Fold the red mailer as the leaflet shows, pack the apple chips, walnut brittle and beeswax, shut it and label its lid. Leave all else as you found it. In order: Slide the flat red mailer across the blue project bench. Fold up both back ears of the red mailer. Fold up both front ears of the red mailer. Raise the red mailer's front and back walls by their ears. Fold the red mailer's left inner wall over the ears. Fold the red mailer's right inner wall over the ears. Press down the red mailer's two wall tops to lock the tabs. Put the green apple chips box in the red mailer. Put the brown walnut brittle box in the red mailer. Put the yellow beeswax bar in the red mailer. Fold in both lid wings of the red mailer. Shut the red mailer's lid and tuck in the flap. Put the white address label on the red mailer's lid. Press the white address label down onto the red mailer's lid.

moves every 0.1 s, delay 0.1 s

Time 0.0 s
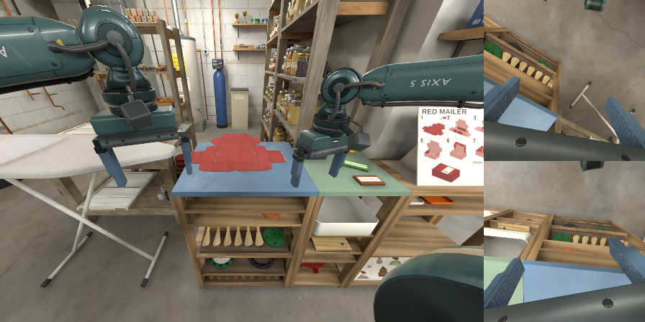C531 R548565332500600500406500466110e608504287 L459551314500600499406500466110e403509267

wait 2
R501500500500501501500
R503499501500502502500
R505499502500503502500
R507499503501505503500e507503493
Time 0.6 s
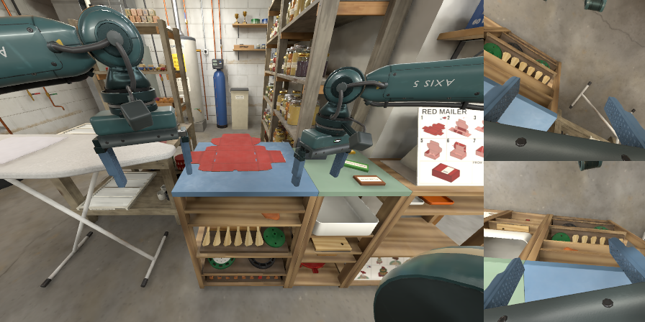C531 R549565332498600500405498469110e610505287 L459551314500600499406500466110e403509267

R509499503501506504500e509505491
R510498503500507506500e511509491
R510499504500508507500e512512490
R510500505500508508500e513514490
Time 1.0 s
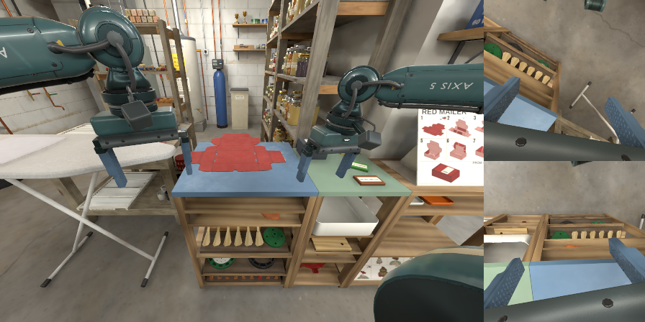C531 R553564334491600501403491478110e613508283 L459551314500600499406500466110e403509267

R511501504500509509500e514517490
R510502504499509510500e515519489
R508504504499509511500e513522492
R505505505498509511500e513525493
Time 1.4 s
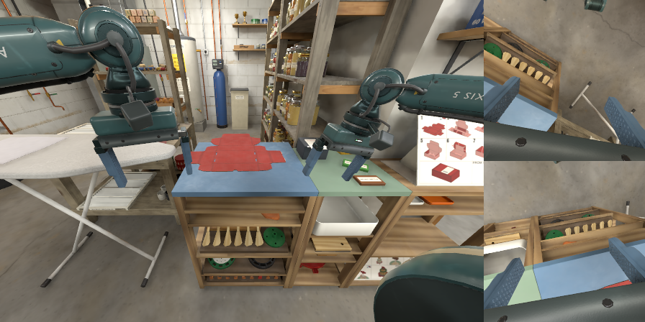C531 R557565336476597503403476491110e620515279 L459551314500600499406500466110e403509267

R502506505498508512500e511528496
R498507505498507513500e510530497
R494508505497506514500e507531501
R489508506496505514500e504531505
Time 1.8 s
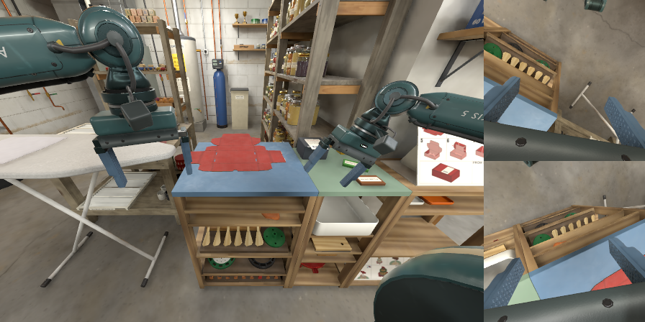C531 R557568338455589503411455505110e626531277 L459551314500600499406500466110e403509267

R483508506496503514500e501532510
R477507506496501513500e498533514
R472505506496499513500e495532518
R468504505495498512500e490528521 Le500500500
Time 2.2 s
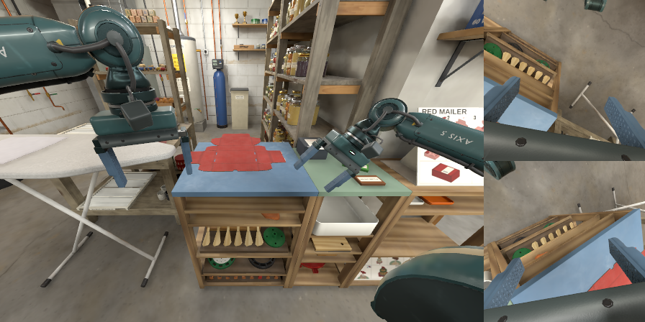C531 R547571341438578499422438510110e625546283 L459551314500600499406500466110e403509267

R464502505495497510500e487522525
R461499505496495508500e483520528
R460499504496493506500e479515531
R460499504497491503500e475510533
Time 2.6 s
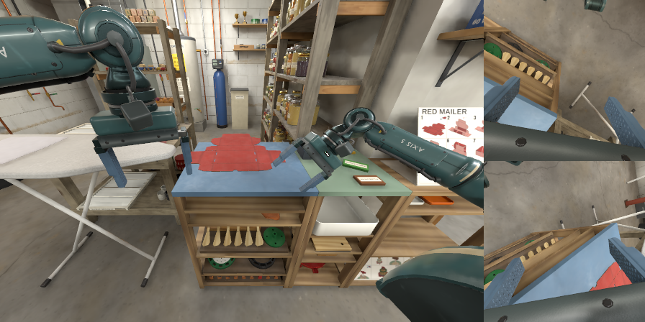C531 R530572343429569488430430509110e617554295 L459551314500600499406500466110e403509267

R460499504498491500500e471503535
R461499504498490497500e468497535
R462497504499490494500e462493536
R464496504501490491500e462486532
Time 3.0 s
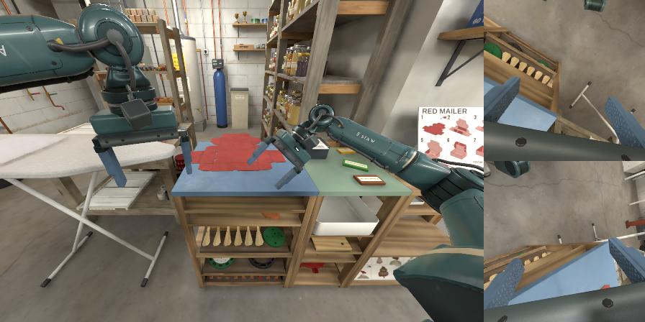C531 R514571344434571476427432501110e607554307 L459550314500600499406500466110e404509267

R468496503503490489500e462481528
R471494503504491487500e462476524
R474493504505493486500e462471519 Le500499500
R478491504507494486500e465468514
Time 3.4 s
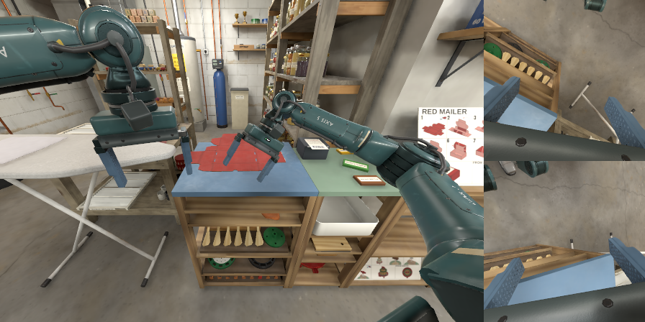C531 R500569346452583471416447487110e589547320 L459551314500600499406500466110e404509267

R482490504508495486500e467470510
R485488505508496486500e468469506
R488487506508497486500e470467502
R491486506509499487500e474470499
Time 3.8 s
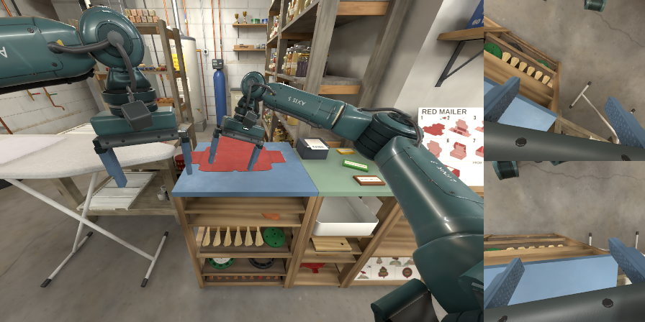C531 R493564348473594479408468476110e574533325 L459551314500600499406500466110e403509267

R493486506509500489500e478474497
R495486505508500490500e480476496
R497486505507500491500e483479495
R498488504507501492500e485482495
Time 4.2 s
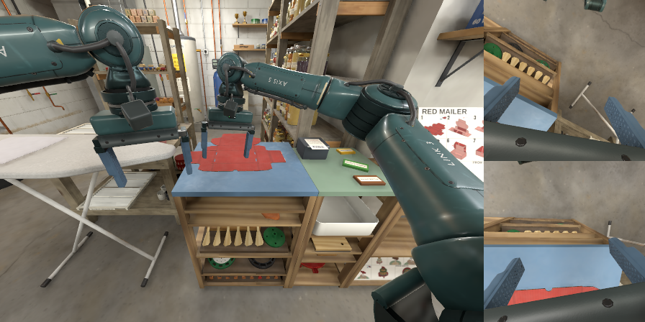C531 R490557351492599492404490473110e561518323 L459551314500600499406500466110e404509267

R499490504506501493500e488486495
R499491503504501495500e491489496
R499494502503500497500e495492497
hold
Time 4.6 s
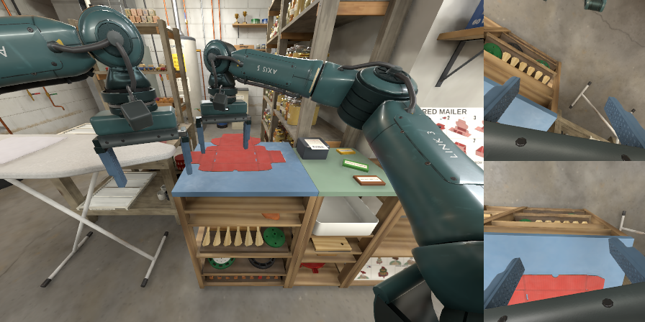C531 R490553352500600500404500473110e557513322 L459551314500600499406500466110e404509267

R500499500
hold
hold
hold
B501499500
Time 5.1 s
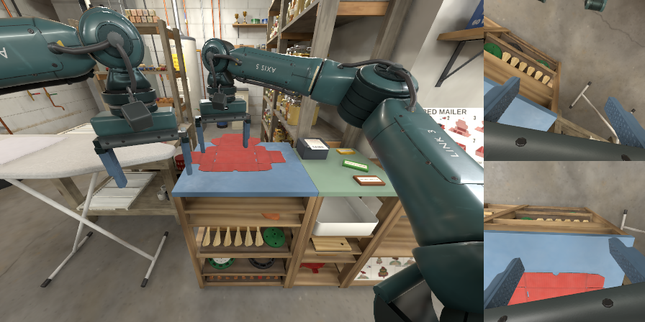C531 R490553352500600500404500473110e557513322 L459551314500600499406500466110e403509267

B504496497
B509492494
B514486490
B520481487
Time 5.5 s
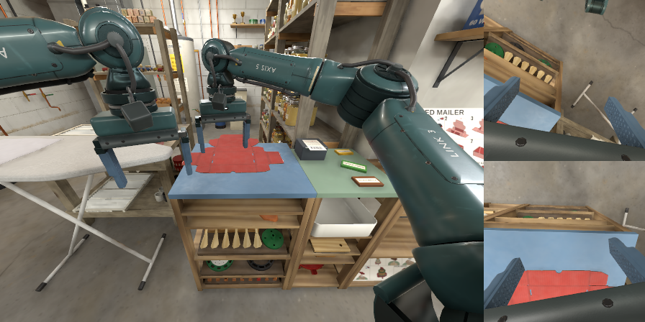C531 R490553352500600500404500473110e556513321 L459551314500600500406500466110e403509265

B524476483
B528472481
B531468479
B534466477
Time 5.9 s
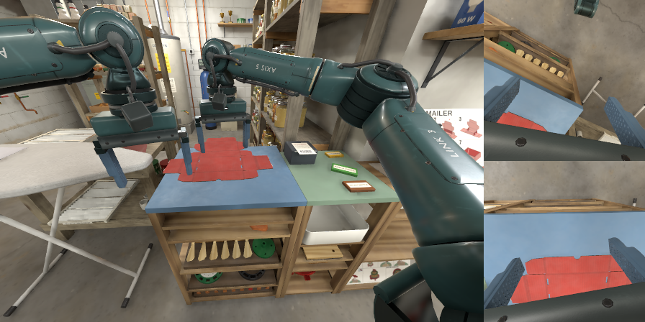C531 R490553352500600500404500473110e557513322 L459551314500600499406500466110e404509267

B535465475
B536464475
B536464475
B535465475
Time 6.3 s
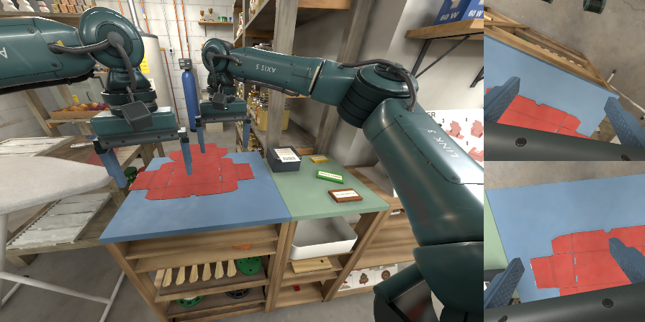C531 R490553352500600500404500473110e555513320 L459551314500600499406500466110e402509263

B533467477
B531469479
B528472481
B523477483
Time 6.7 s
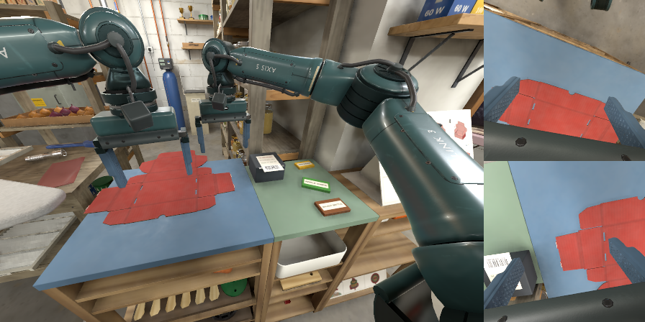C531 R490553352500600500404500473110e557513321 L459551314500600499406500466110e403509266

B519482487
B514486491
B509491494
hold
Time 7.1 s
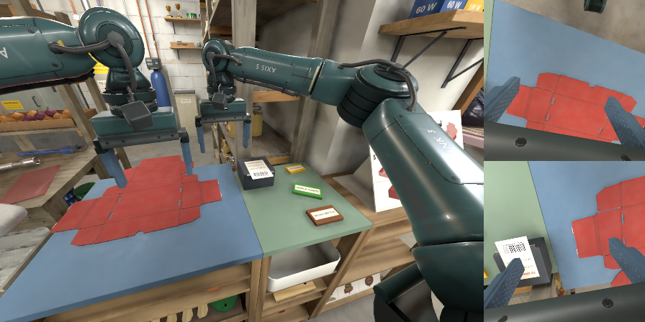C531 R490553352500600500404500473110e557513321 L459551314500600499406499466110e403509266

hold
hold
hold
hold
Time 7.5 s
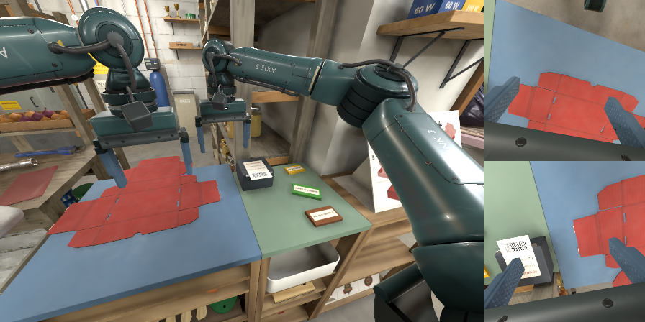C531 R490553352500600500404500473110e557513322 L459551314500600499406500466110e403509267

R493508500500500500460 L478507503500501500460
R486517500500500500460 L456514506500501500460
R482521500500500500460 L448518507500501500460
R484520500500500500460 L449517507500501500460
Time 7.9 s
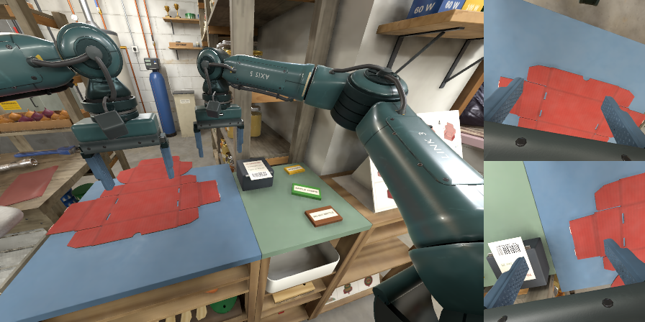C531 R486558352500600500404500473094e555515322 L447555316500600499406500467096e398512264

R485519499500500500460 L450516507500501500460e478513483
R484520499500500500460 L449516508500501500460
R484520500500500500460 L449516508501501500460
R485520501500500500460 L450517507500501500460
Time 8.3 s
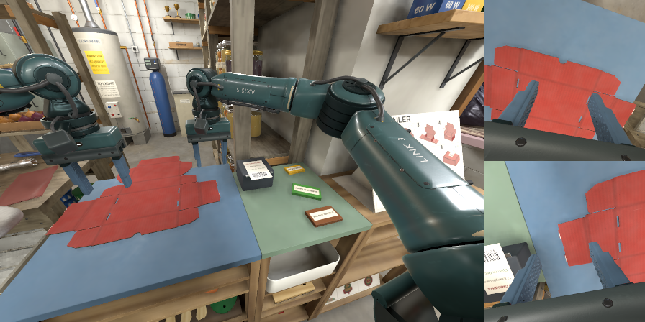C531 R479567352500600500404500473058e549518324 L425562319500600499405500469060e388519257

R485520500500500500460 L450517507500501501460
R486520500500500500460 L450517507500501501460
R487519501501500500465 L450516507501502500462
R489519502 L450516508e494508494
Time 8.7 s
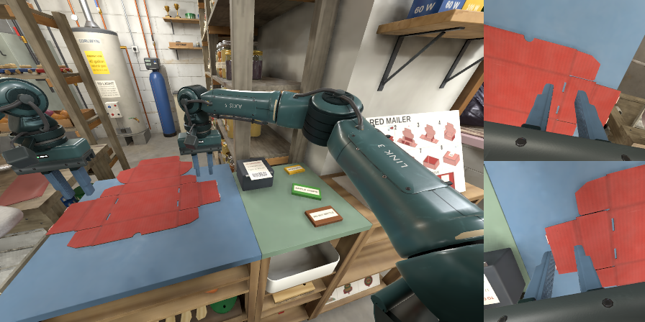C531 R471577352501600500404501473017e541524325 L399571323501600500404500471020e381527251

R492518503 L450516508e497506498
R494519504 L452517507500501501500
R495518504 L460521508
R497518504 L471526509
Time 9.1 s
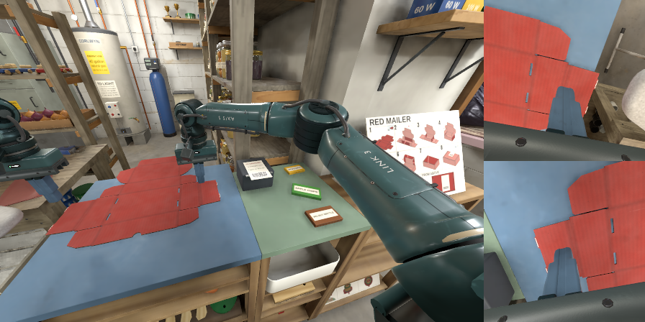C531 R468585354500600500404501473000e538528325 L379579326501600499404500473000e380531251

R498518505 L483531511
R498517505 L493532511
R499510503 L498521507
hold
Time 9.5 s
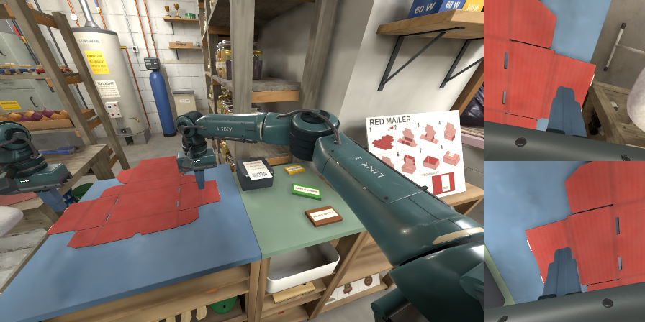C531 R468592356500600500404501473000e537532325 L374591330500600499404500473000e382536255

hold
hold
R501511502 L503512501
R502521503 L505523501
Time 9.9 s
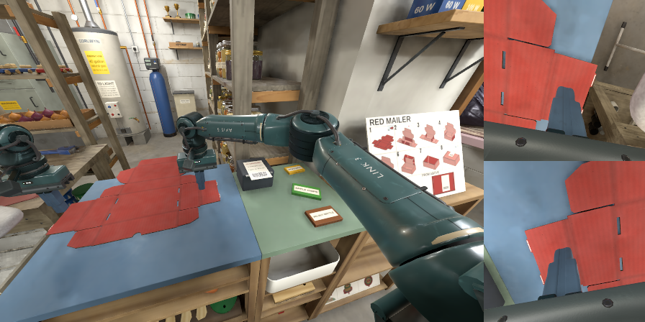C531 R468593356500600500404500473000e537533326 L375593330500600500404500473000e381537256

R502523503 L505525501
R501519502 L503520501
R500515501 L502516501
R500513500 L501513500
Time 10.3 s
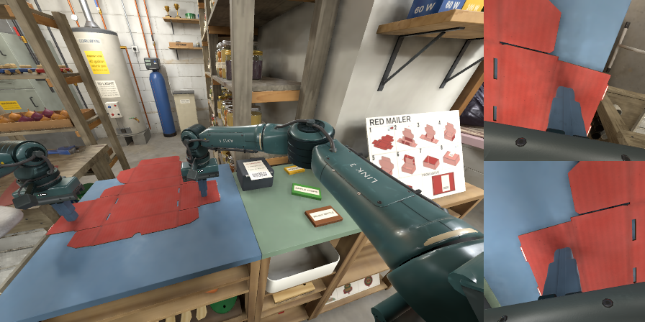C531 R468601357500600500404500473000e537537326 L376602330500600500404500473000e381540256

R500507500 L500507500
hold
R500506500499500500500
hold
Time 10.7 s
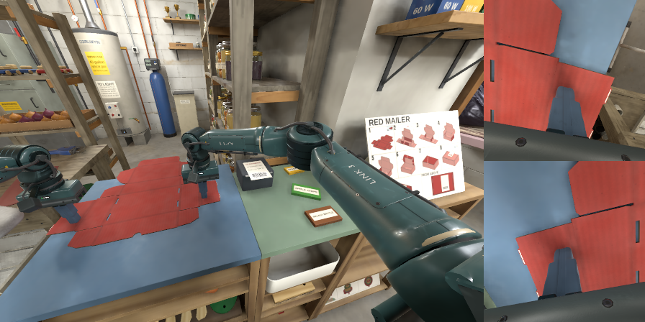C531 R468603357500600501404500473000e536538327 L376603331500600500404500473000e381541256

R501506499 L501505499
R505505495e506496501 L505504495
R511504490 L511504490
R521504481 L520504481
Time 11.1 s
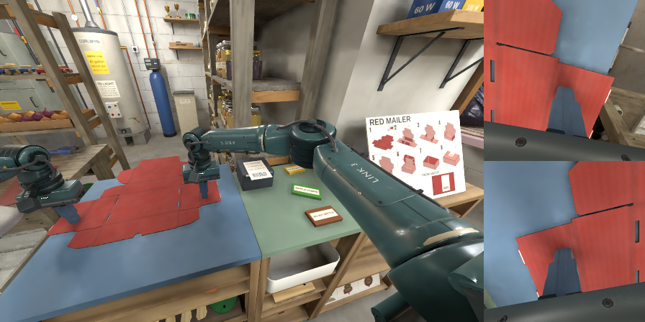C531 R470602355499600501404500473000e540536327 L378603329500600500404500473000e380541254

R528504475 L528504475
R531503472 L531504472e489496479
R532504472 L531504472e491495481
R532504472 L531504471
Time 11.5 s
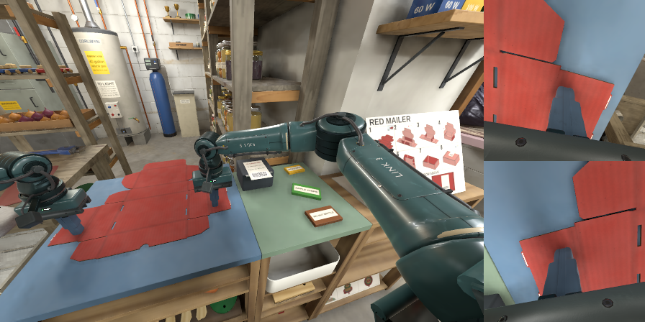C531 R482602344499600501404499473000e555533328 L390603318499600501404500473000e375539245

R531504473 L530504472
R525504478 L524504477
R517501486 L516502485
R507490497 L504491496
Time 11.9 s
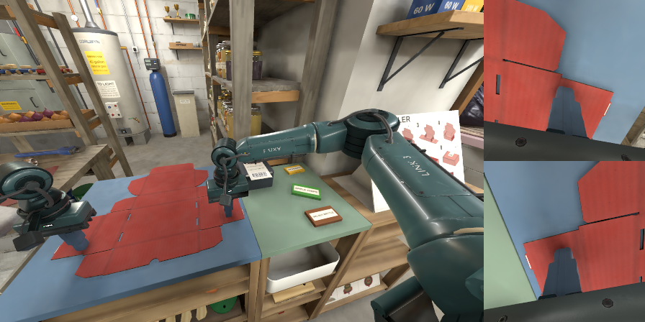C531 R493602335499600500404499473000e566531327 L400603309500600501404500473000e373539239

R497478510 L493479508
R491478524 L489478524
R489487534 L489487534
R489492539 L489491539
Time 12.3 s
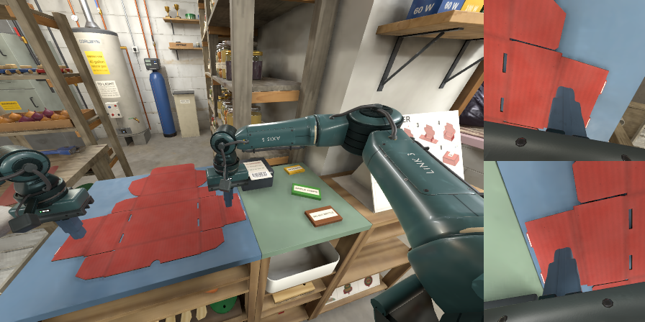C531 R490595345500600500404500473000e562530327 L397595318500600500404500473000e376537246

R489492539 L488491540
R489492539e475499501 L489492539
R489493537 L490493537
R493496522 L493495523
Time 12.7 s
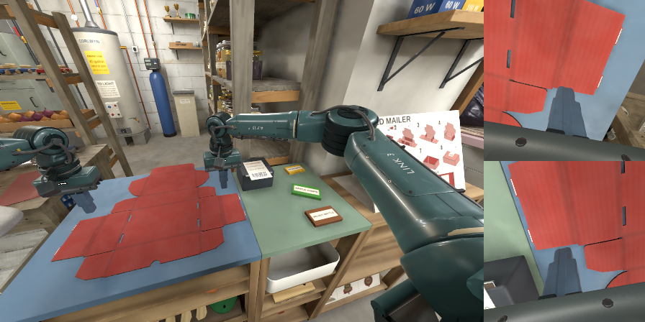C531 R485591361500600499404500473000e552530327 L392592335501600499404500473000e385536260

R498499507
hold
L500500500
R500503501 L500503501
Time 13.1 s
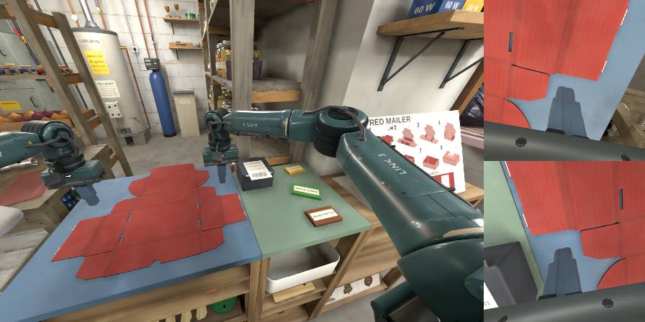C531 R484591363500600500404500473000e550530327 L391591336500600500404500473000e386536262

R499517502500501500500 L499517506500501500500
R497532503500502500500 L497532510500502500500
R496531503 L498532509500502500500
R495521500 L502521505e504507505
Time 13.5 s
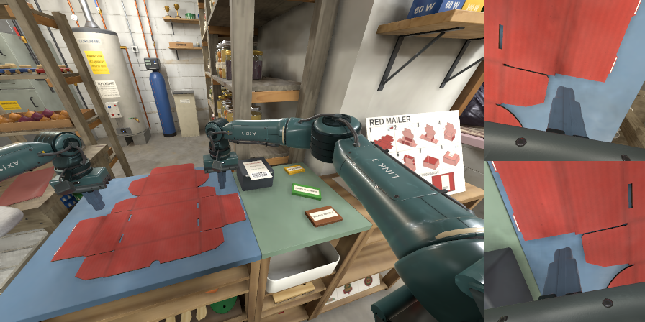C531 R484601364500600499403500475000e549536328 L391602339500600499403500475000e389541265

R491510498 L508509503e504500505
R487502497 L513502504
R488496496 L511495503
R493488498 L507488502
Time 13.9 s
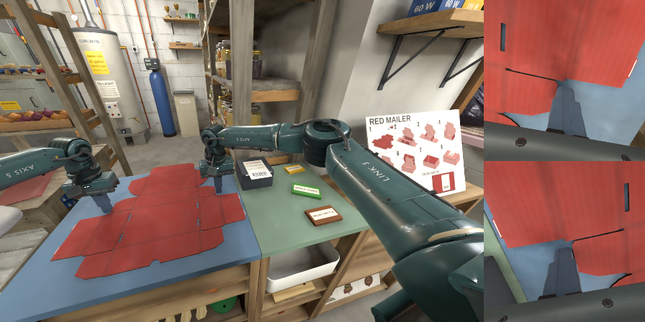C531 R480602363501600500403501475000e545536328 L394603341500600499403500475000e390540266

R492479497500500501500 L508479502
R491478496 L510478502
R498491498499500503500 L502491500501501497500
R507506502499500505500 L492507498501500495500
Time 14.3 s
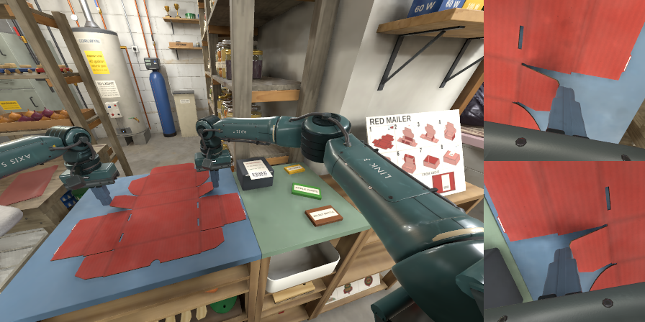C531 R478595363499600500403499475000e545534327 L396596341501600500403501475000e390537266

R508516503499500506500 L491518498501500494500
R503518501498500507500 L497518500502500493500
R495507499497500510500 L506507502503500491500
R488493497497500512500 L512492503504500488500
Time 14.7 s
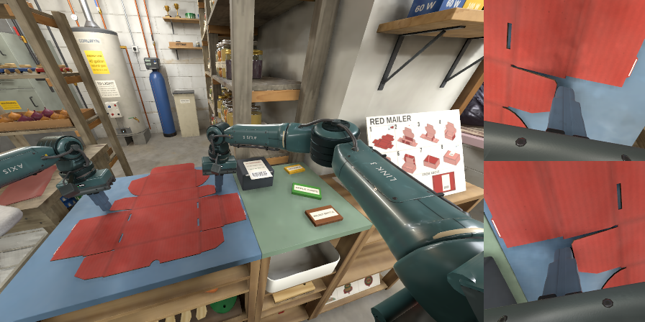C531 R480601363490599497404490475000e550537328 L394602341510599502404510475000e388541265

R482483495497500513500e507498500 L518483504504500487500
R474481492497499514500e502497500 L526481506503501486500
R467484490496499514500 L534485509503501486500
R465492491496500512500 L535494510503501488500
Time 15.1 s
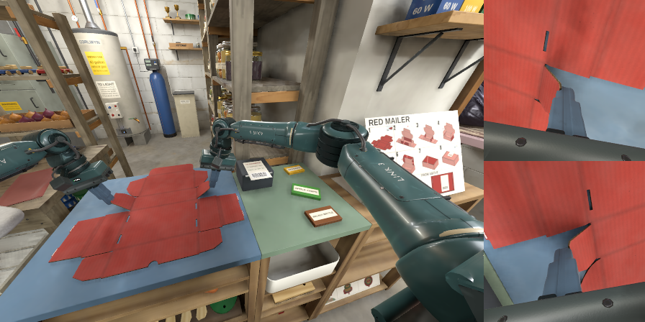C531 R472595362471596493408471476000e554538329 L401595343528596507407529476000e387542264

R472494493498501510500 L527494507503500490500
R477498493499500507500 L524497505502500492500
R479505494499500505500 L522504506501500495500
R480511495499500503500 L520510506501500497500
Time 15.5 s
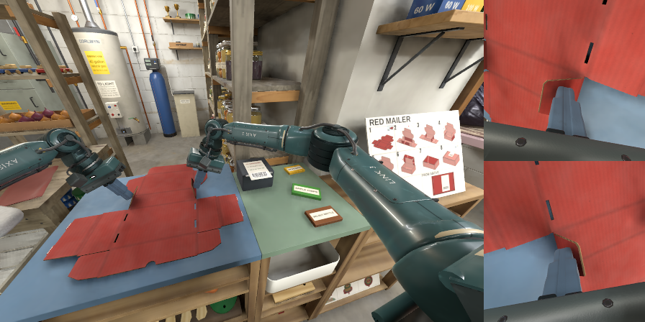C531 R459594358459591490412458477000e549541328 L414594346541591510412543478000e389545265

R482513496 L518512505
R484512496 L516512504
R488511497 L513511503
R493506498 L507507501500500501500
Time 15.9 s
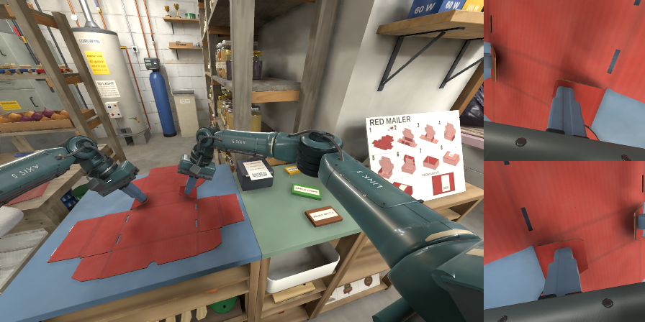C531 R452599356458590489413457477000e542544328 L421599348542590511413544478000e390547267

R505485501501500495500 L494486498498500505500
R518464502503500490500 L483464493497500510500
R530460499504500487500 L474460484497500513500
R538469493504500485500 L470469475496500515500
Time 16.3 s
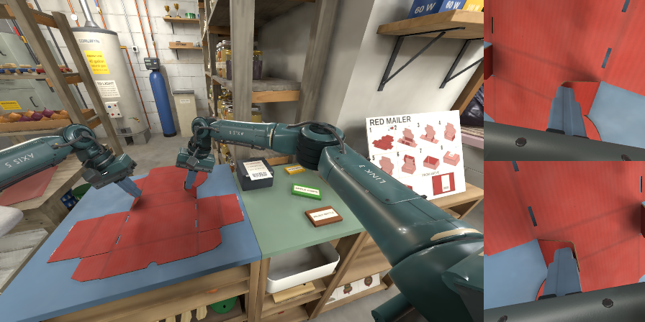C531 R457589357467594492409466476000e542539328 L417590346533594509409534477000e390542267

R540482481503500486500 L474482464496499513500
R539493469502500489500e531479497 L481493454497500511500e475487465
R538500463502500490500 L485501449497500509500e475491460
R537503460502500491500 L487504447497500508500
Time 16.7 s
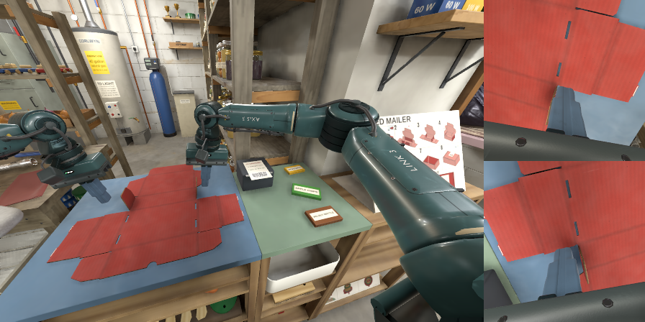C531 R475583347485599497404485475000e553528327 L407583329514599504404515475000e382534256

R537505459502500491500 L488505446497500508500
R536507459501500492500 L490506448498500508500
R530515461501500494500 L493515452498500506500
R523523466500500496500 L496523460498500503500
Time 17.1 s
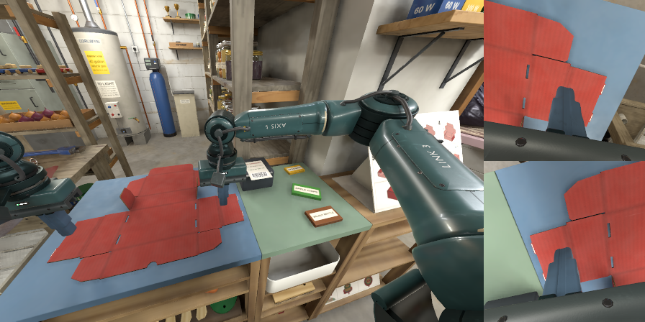C531 R492587327498600501403498475000e567523324 L401587303501600501403501475000e372535233

R512517480 L498518477
R504506494 L500506493
hold
hold
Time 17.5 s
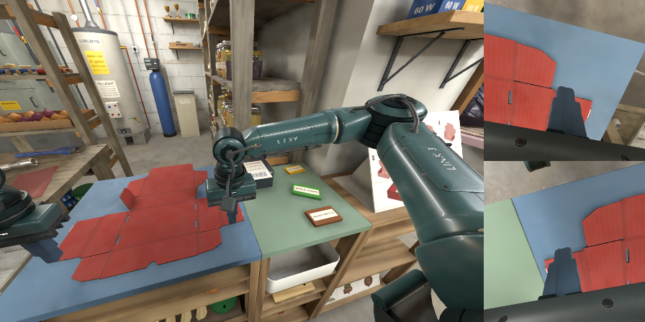C531 R495591322500600500403500475000e570525324 L401592297500600500403500475000e370537228

R496517499e493504502 L497518500
R492533498 L496533499
R492531498 L497531500e500507502
R494520498 L501520501
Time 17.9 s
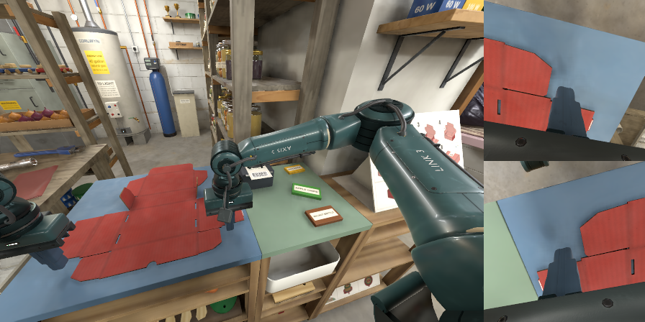C531 R493601321500600500403500475000e566528326 L400602297501600500403500475000e370539228

R491510497 L508510502
R487502497 L513503503
R489495497 L513497503500500500500
R494488499 L509489502
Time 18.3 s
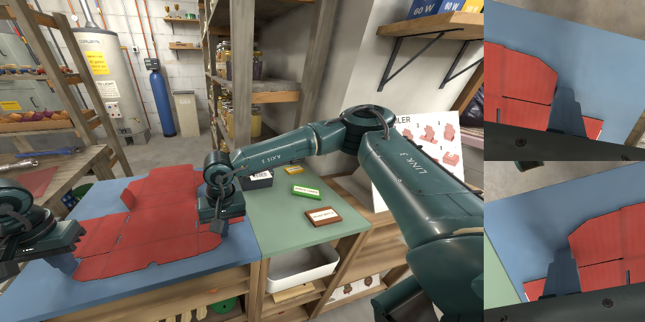C531 R489603320501600500403501475000e561529327 L403604298499600499403499475000e371540231

R493480498 L509480502
R491478497 L510478502
R499490499499500503500 L502490501501501497500
R508506502499500505500 L492506498501500495500
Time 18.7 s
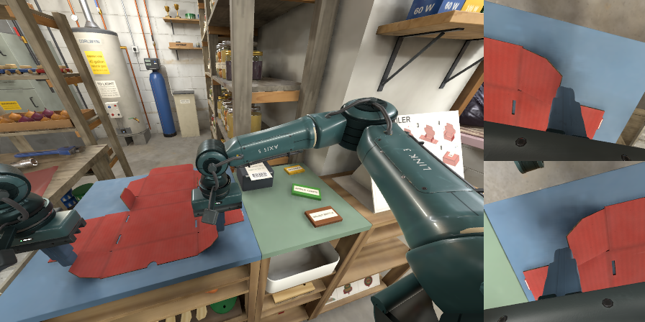C531 R487596320500600500403500475000e560526326 L405597298499600500403499475000e371538232

R508516503499500506500 L491516498502500494500
R502518501498500507500 L498518500502500493500
R495507499497500509500 L506507502503500490500
R488493497497500512500 L512492503503500488500
